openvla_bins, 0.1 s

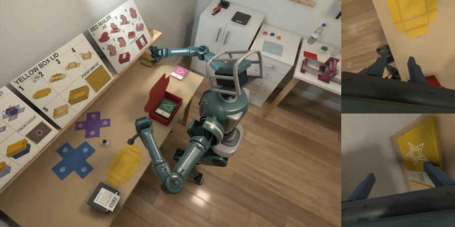R -184 -508 1622, -67 -15 73, 39 77 51, 109. L -144 166 1063, -6 56 83, -52 -72 45, 45. Base. Camera 1957, 6 -55 -83

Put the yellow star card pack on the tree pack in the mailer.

132 135 125 125 131 126 255 128 128 128 128 128 128 104 128 128 128
